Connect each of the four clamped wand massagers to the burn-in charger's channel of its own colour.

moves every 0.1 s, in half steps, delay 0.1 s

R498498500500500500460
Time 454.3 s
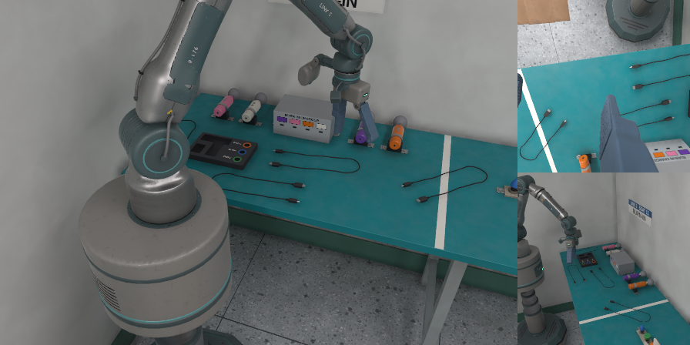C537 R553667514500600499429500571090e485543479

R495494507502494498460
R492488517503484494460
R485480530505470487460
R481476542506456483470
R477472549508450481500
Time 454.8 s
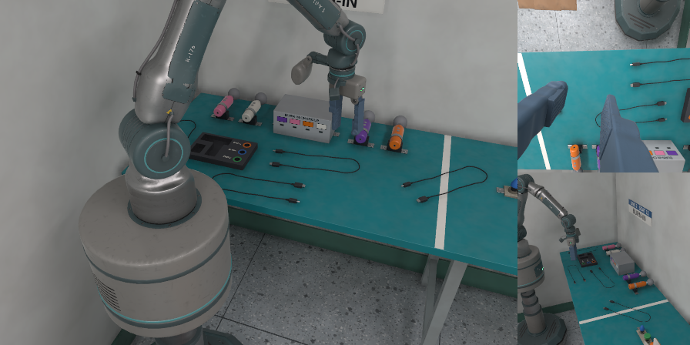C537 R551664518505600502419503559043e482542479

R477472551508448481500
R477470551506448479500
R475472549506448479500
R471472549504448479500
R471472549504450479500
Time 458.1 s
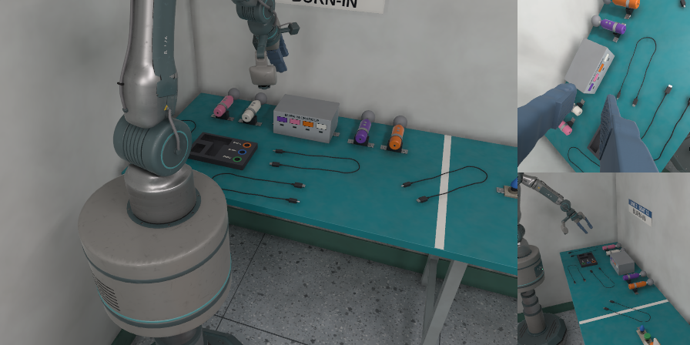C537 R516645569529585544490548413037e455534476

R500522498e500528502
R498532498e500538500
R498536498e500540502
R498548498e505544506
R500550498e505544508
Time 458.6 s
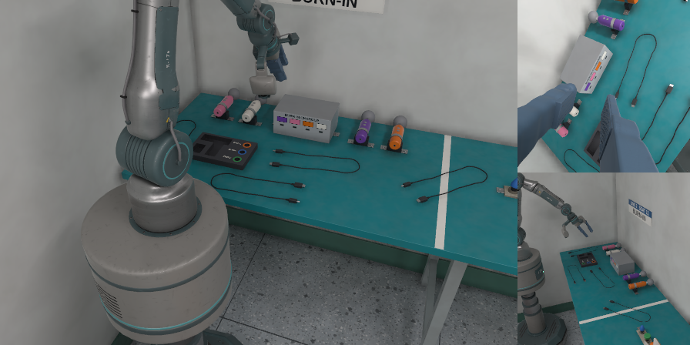C537 R515655570529585544490548413037e455543477

R500548498e505544506
R500540496e502544502
R498538496e500544500
R498540498e500544502
R500542498e502544504
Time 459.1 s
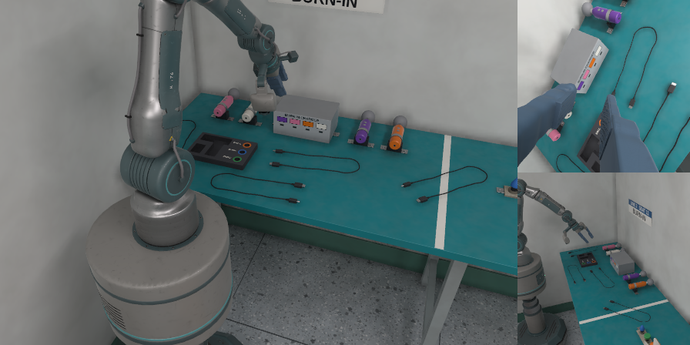C537 R515667569529585544490548413037e455554477

R500540498e502544502
R500540498e500544502
R498538498e500544500
R500540498e500544502
R500542498e502544502
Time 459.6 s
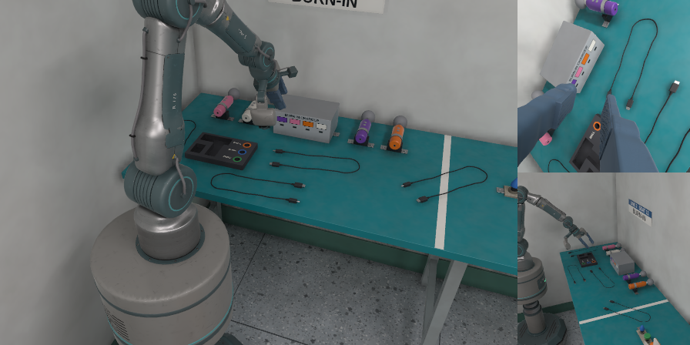C537 R516677569529585544490548413037e455564477

R500540498e500544502
R498540498e500544502
R498538498e500544502
R498540498e500544502
R500542498e502544502
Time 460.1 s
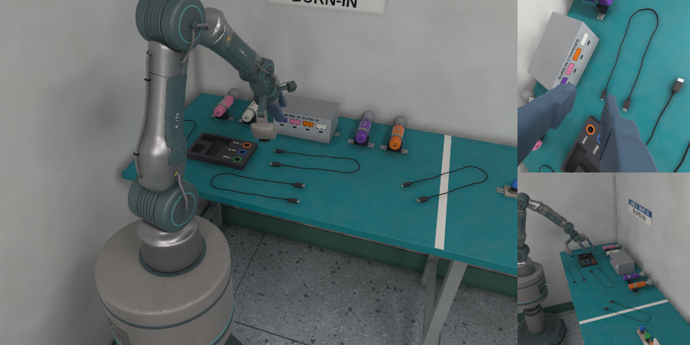C537 R515690569529585544490548413037e455577477

R500542498e502544504
R500540498e502544502
R500538498e500544502
R498540498e500544502
R498538498e500544502
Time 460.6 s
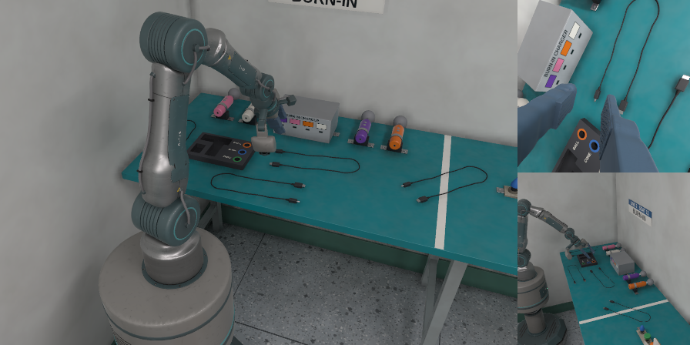C537 R516701569529585544490548413037e455589477

R500532498e498542498
R500522498e498534496
R500512498e500520498
hold
hold
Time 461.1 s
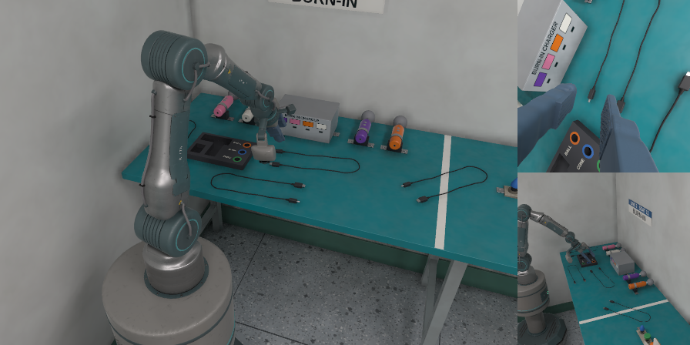C537 R516707569529585544490548413037e454596476

R498506500490500505496
R498512500479500510500
R498522502466502518500
R496528500456502523500
R496532500452502525500
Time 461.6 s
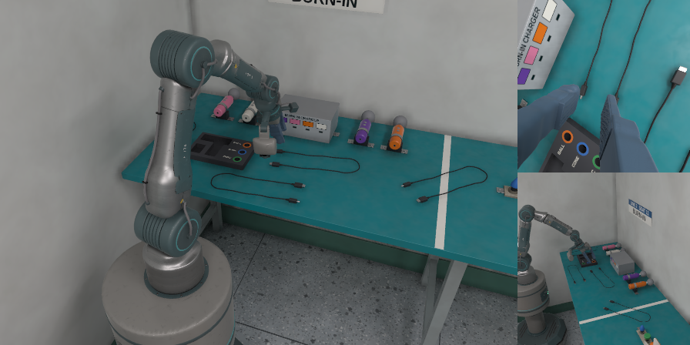C537 R515711570518596523485526405033e460599486

R496534500452502525500
R496540498452502523500
R496544496454500523500
R495542494468500518500
R497534492481500510500
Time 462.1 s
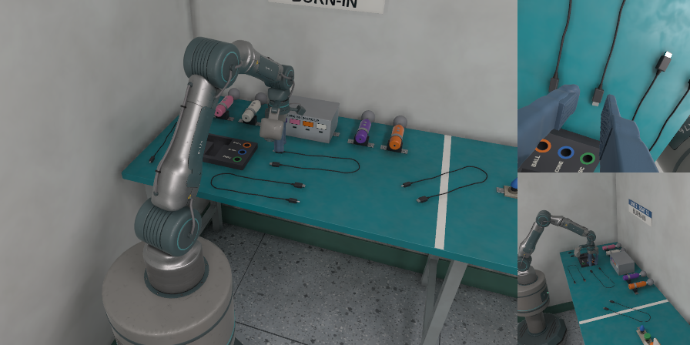C537 R515721570499599485483485403033e470610505

R497518492
R500506496498500500500
hold
hold
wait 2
R499516494500500500491
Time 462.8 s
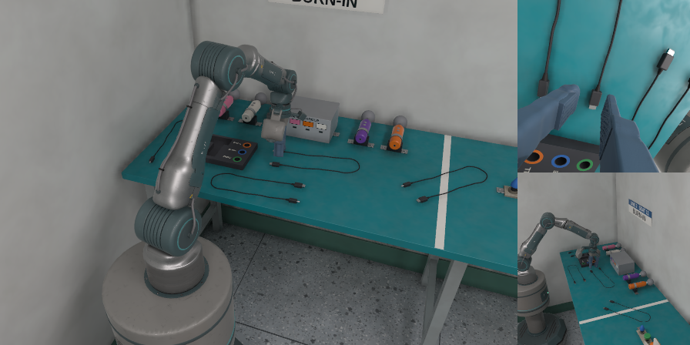C537 R514725569497598480483480404033e473615510

R499536492
R499548490
R499544490
R499532492
R499520494
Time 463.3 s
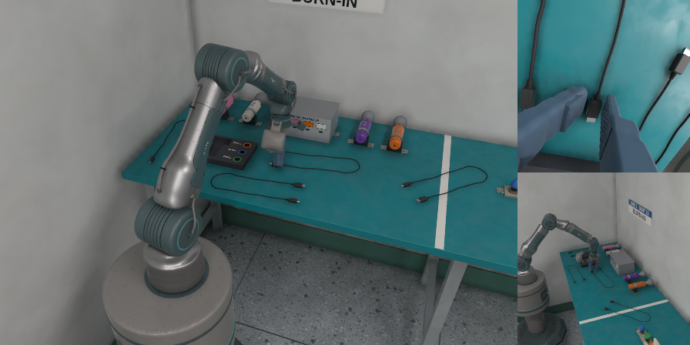C537 R514734568497598479483479404024e475617513

R500508496
hold
hold
R500502498500500500477
hold
hold
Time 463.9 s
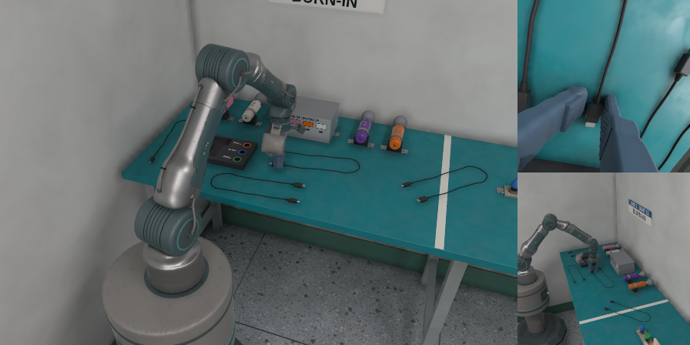C537 R514736568497598480483480404023e476618513

R500500496
hold
hold
hold
hold
R502476498502502498500
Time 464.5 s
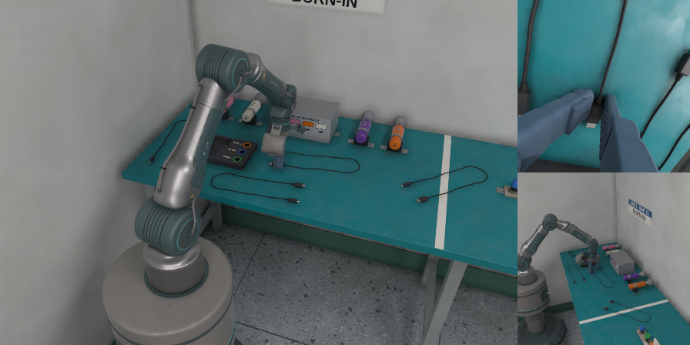C537 R514736568497598480483480404015e476618513

R504454500510506495500
R511442509527516487500
R518450516540526482500
R526460519548534479500
R530470521550538480500
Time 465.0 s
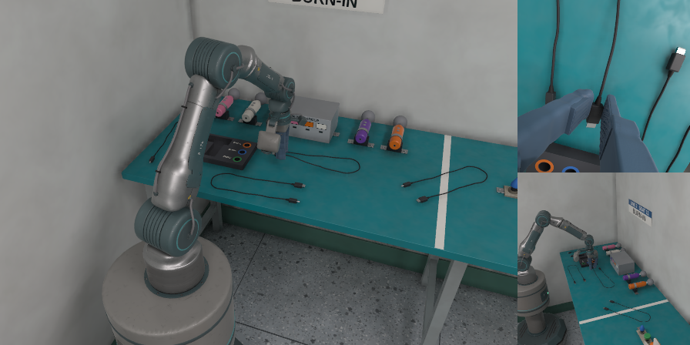C537 R518725571508600505465507407015e470607501

R533476523549544485500
R535478526543550491500
R537482526534554500500
R539486526527556509500
R541490528524558515500
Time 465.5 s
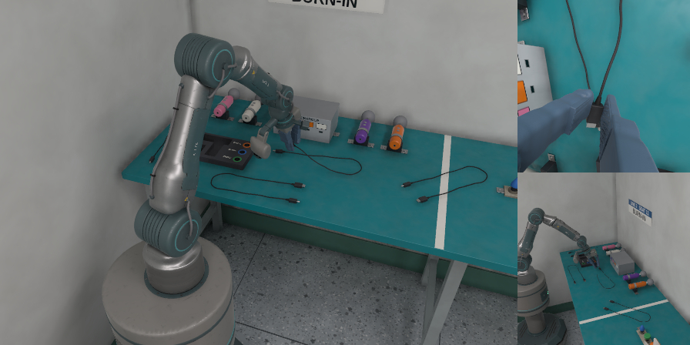C537 R526721577522593531433537435015e468604494

R541494528520560518500
R541498528518560520500
R539500528517558522500
R537504526511554529500
R533506527502552536500
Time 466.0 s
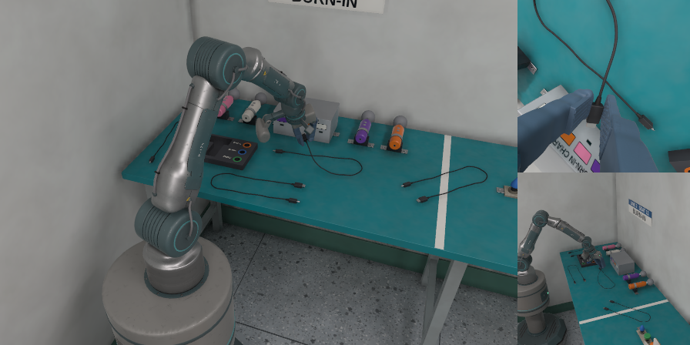C537 R537721585522591534405528486015e473608499

R529508525491546543500
R525510523485540548500
R521514522479534551500
R519516522477530549500
R515516523480522538500
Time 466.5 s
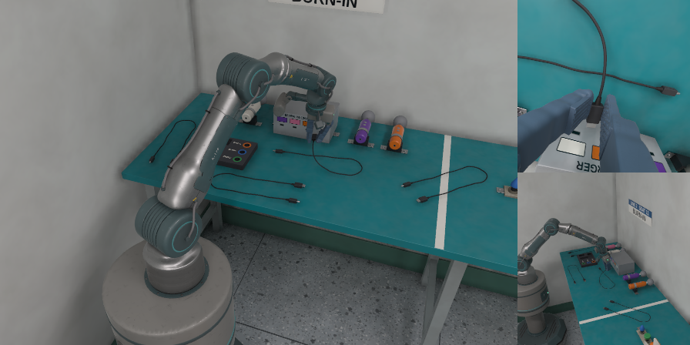C537 R545725592489598516405485527015e492628514

R510514519487512526500
R503508510493504513500
hold
hold
hold
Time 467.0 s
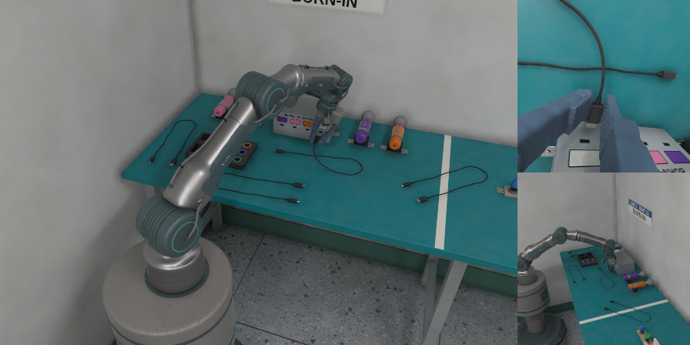C537 R546727595478597510409476534015e498639520

R505498508498500500500
R508496517496500502500
R511496523496500502500
R508496519496500500500
R503496510
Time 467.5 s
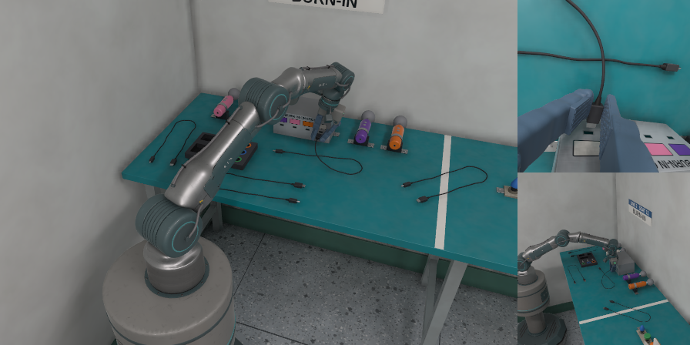C537 R549727599477597507409476535015e501647524

hold
R500496498
hold
hold
hold
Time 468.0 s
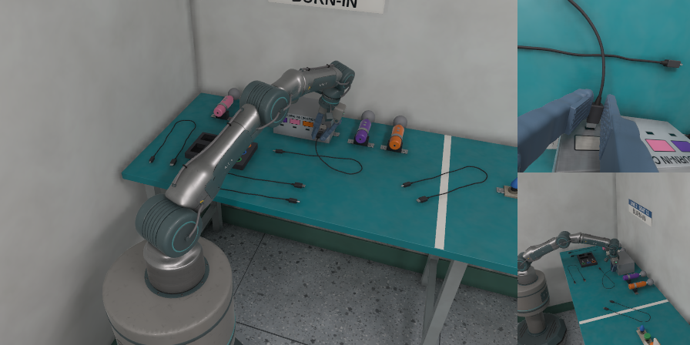C537 R549727600477597507409476535015e501648524

R500498500
R500498502
R500498504
R501498508
R503498510
R503498512
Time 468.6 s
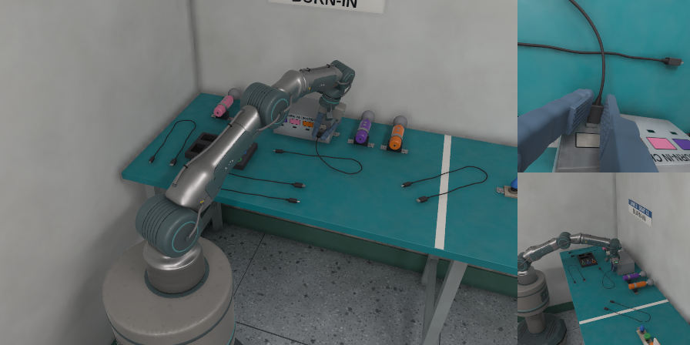C537 R549727601477597507409476535015e502650525

R506498515
R506498517
R506498517
hold
hold
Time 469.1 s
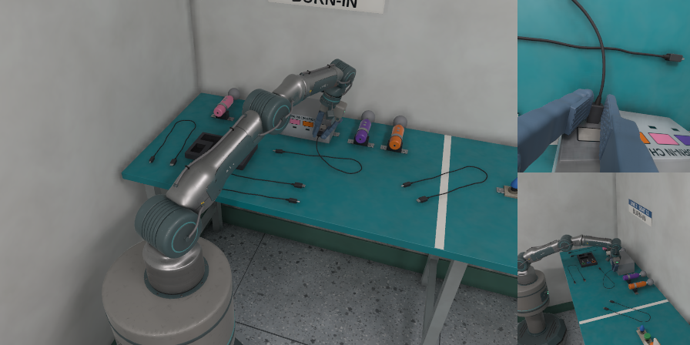C537 R550727602476597505409476535015e503656527

hold
R503498510
R500498504
R500498500
R498498496
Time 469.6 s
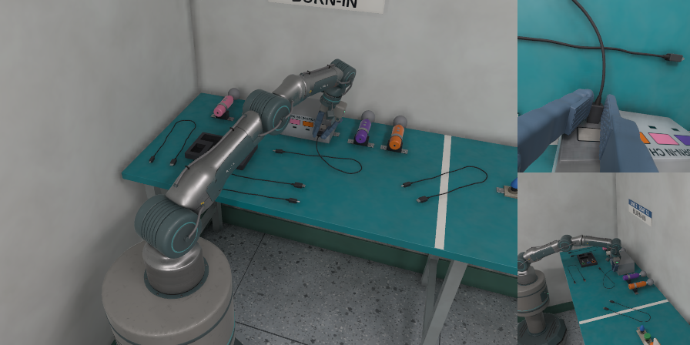C537 R550727602476597506409476535015e503656527

R498498496
hold
hold
R498498496500500500511
hold
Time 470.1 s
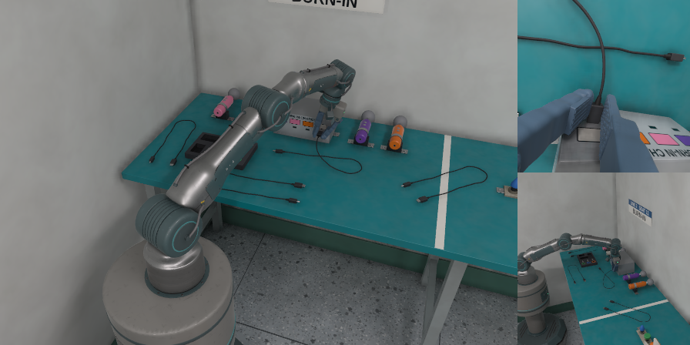C537 R550727602477597507409476534015e502652526

hold
hold
R498496498
R496492500
R496490500
